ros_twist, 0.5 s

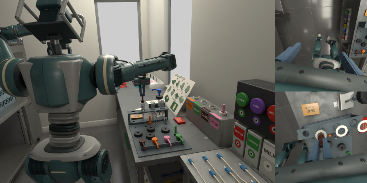R 480 -326 221, -1 0 -100, 26 -97 0, 11. L 322 144 487, 0 0 -100, 0 -100 0, 110. Base. Camera -722 -405 595, 96 9 -28, 8 -100 -5

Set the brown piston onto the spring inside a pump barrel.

right_twist: {linear: {x: 0.000, y: 0.000, z: -0.025}, angular: {x: 0.00, y: 0.00, z: 0.00}}
right_gripper: {position: 0.009}
left_twist: {linear: {x: 0.000, y: 0.000, z: 0.000}, angular: {x: 0.00, y: 0.00, z: 0.00}}
left_gripper: {position: 0.110}
cmd_vel: {linear: {x: 0.000, y: 0.000}, angular: {z: 0.000}}
